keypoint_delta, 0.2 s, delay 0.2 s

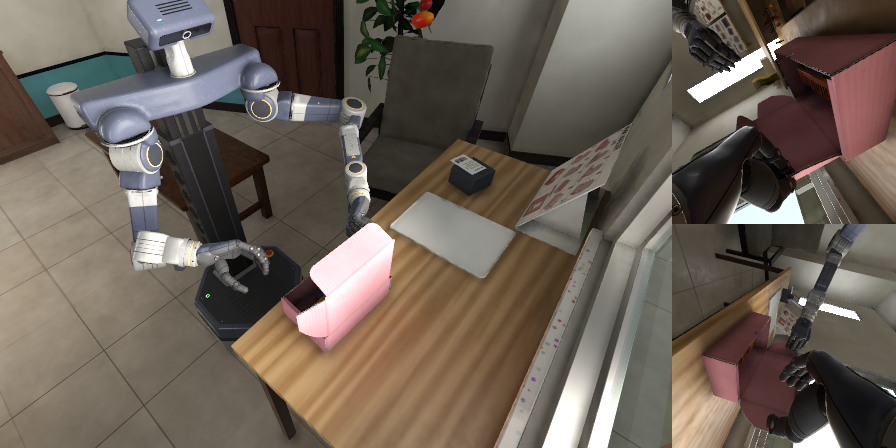R -211 659 493, 72 42 -55, 64 -9 76, 50, tips 15 15 124, 21 79 126, 4 79 125, -12 80 122, -27 81 109. L 93 669 603, 65 20 -73, 75 -1 67, 0, tips 16 -32 123, 20 -44 123, 3 -46 124, -13 -46 121, -27 -49 109. Base. Camera 1621, -2 70 71, 100 2 0

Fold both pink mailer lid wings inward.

R553523464494465479504473482t500500500i500500500m500500501r500500500l500500500 L501501500500501500500501500t504467485i497518490m502508495r501502499l500500500 B500500500
